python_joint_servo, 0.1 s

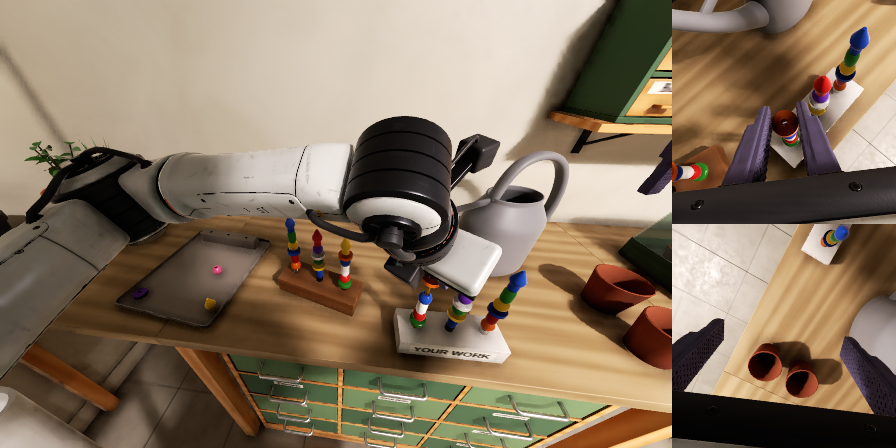R joints 155 55 -126 85 -58 114 -85, 392 -387 327, 0 0 -100, 94 34 0, 128. L joints 97 9 -76 113 -112 84 64, 416 -119 183, 47 -40 -79, -65 -76 0, 27. Torso joints 312. Base. Head 6 35. Camera 158 9 448, 81 9 -57, 10 -99 0
right.servo_j([2.707, 0.961, -2.191, 1.480, -1.014, 1.990, -1.476])
right.gripper.move(0.128)
left.servo_j([1.687, 0.162, -1.331, 1.975, -1.956, 1.470, 1.118])
left.gripper.move(0.027)
torso.move(0.312)
base.move(0.000, 0.000, 0.000)
head.move(0.104, 0.611)

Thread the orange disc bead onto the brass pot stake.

left.servo_j([1.676, 0.161, -1.343, 1.981, -1.976, 1.463, 1.126])
left.gripper.move(0.000)
